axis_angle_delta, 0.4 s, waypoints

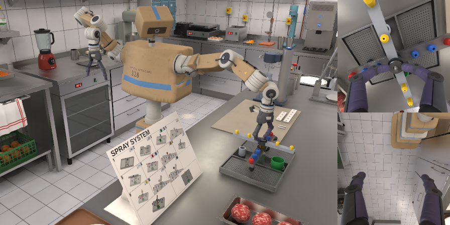R 288 -192 289, 0 0 -100, 0 100 0, 126, tips 0 -74 146, 0 74 147. L 201 760 135, -1 -2 -100, -95 32 1, 23, tips 0 24 130, 0 -16 130. Base. Camera 1407 1064 774, -76 -51 -40, -56 83 1

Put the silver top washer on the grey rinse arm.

right position: 0.0 0.0 0.0; rotation: -0.03 -1.00 0.00 0.1
left position: 0.0 0.0 -0.3; rotation: 0.10 -0.94 0.32 0.1; gripper: 0.8; thumb: 0.0 -0.4 -0.2; index: 0.0 0.5 -0.2
